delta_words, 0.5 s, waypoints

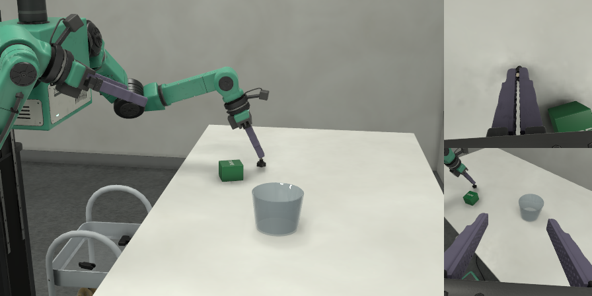R -175 252 1105, 74 45 51, 53 7 -84, 80. L 107 541 1615, 42 91 -1, -3 0 -100, 3. Camera 591, 0 31 95, 100 0 0

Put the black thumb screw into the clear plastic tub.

R right 0 tipaway 0 L up 51 near 21 tipaway 0 close 3
